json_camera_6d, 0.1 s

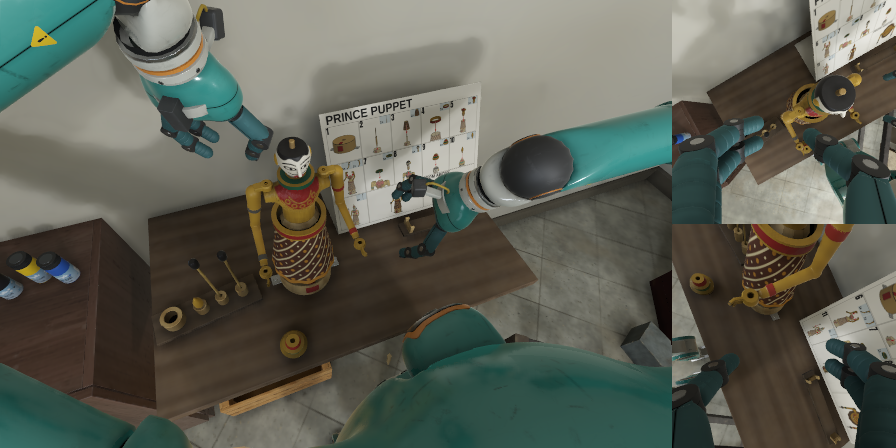R 123 -4 572, -47 26 84, 2 -95 31, 89, tips 0 -56 146, 12 51 147, -12 51 147. L -135 -98 407, -1 27 96, 97 23 -6, 40, tips 0 28 145, 12 -29 146, -12 -29 146. Base. Camera 709, 3 -57 -82
{"right": {"position": [0.123, -0.004, 0.572], "rotation": [-0.884, -0.159, -0.439, 0.020, -0.952, 0.306], "gripper": 0.089, "thumb": [0.000, -0.056, 0.146], "index": [0.012, 0.051, 0.147], "middle": [-0.012, 0.051, 0.147]}, "left": {"position": [-0.135, -0.098, 0.407], "rotation": [0.234, -0.936, 0.262, 0.972, 0.227, -0.056], "gripper": 0.040, "thumb": [0.000, 0.028, 0.145], "index": [0.012, -0.029, 0.146], "middle": [-0.012, -0.029, 0.146]}, "base": [0.000, 0.000, 0.000]}

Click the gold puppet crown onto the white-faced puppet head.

{"right": {"position": [0.087, 0.015, 0.539], "rotation": [-0.898, -0.153, -0.412, 0.010, -0.945, 0.328], "gripper": 0.074, "thumb": [0.000, -0.049, 0.146], "index": [0.012, 0.040, 0.147], "middle": [-0.012, 0.040, 0.147]}, "left": {"position": [-0.183, -0.077, 0.419], "rotation": [0.200, -0.954, 0.222, 0.979, 0.203, -0.009], "gripper": 0.027, "thumb": [0.000, 0.017, 0.142], "index": [0.012, -0.021, 0.144], "middle": [-0.012, -0.021, 0.144]}, "base": [0.000, 0.000, 0.000]}
